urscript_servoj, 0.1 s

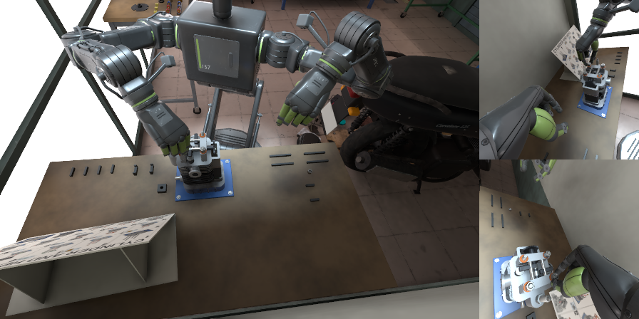R joints 104 19 -80 77 102 -71 -5, 523 30 1029, 1 -1 -100, 42 91 -1, 2, tips 15 35 125, 16 59 126, 7 45 69, -10 41 62, -21 41 56. L joints 94 70 -49 108 104 -91 29, 404 273 1093, -8 -25 -97, -94 35 -1, 11, tips 15 -28 125, 15 -65 126, 7 -43 74, -10 -40 66, -22 -39 59. Torso joints 301. Base. Camera 822 246 1498, -54 -10 -83, -24 97 3
servoj([1.8121, 0.3325, -1.3885, 1.3466, 1.7841, -1.2325, -0.0858]) # right
rq_move(249) # right
set_thumb([0.015, 0.035, 0.125]) # right
set_index([0.016, 0.059, 0.126]) # right
set_middle([0.007, 0.045, 0.069]) # right
set_ring([-0.010, 0.041, 0.062]) # right
set_little([-0.021, 0.041, 0.056]) # right
servoj([1.6411, 1.2206, -0.8594, 1.8934, 1.8209, -1.5948, 0.5094]) # left
rq_move(226) # left
set_thumb([0.015, -0.028, 0.125]) # left
set_index([0.015, -0.065, 0.126]) # left
set_middle([0.007, -0.043, 0.074]) # left
set_ring([-0.010, -0.040, 0.066]) # left
set_little([-0.022, -0.039, 0.059]) # left
set_torso([0.301])
set_base([0.000, 0.000, 0.0000])

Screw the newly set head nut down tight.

rq_move(238) # right
set_thumb([0.016, 0.031, 0.124]) # right
set_index([0.015, 0.062, 0.126]) # right
set_ring([-0.010, 0.041, 0.061]) # right
set_little([-0.021, 0.041, 0.055]) # right
rq_move(227) # left
set_index([0.015, -0.065, 0.125]) # left
set_middle([0.006, -0.044, 0.074]) # left
set_little([-0.021, -0.039, 0.059]) # left
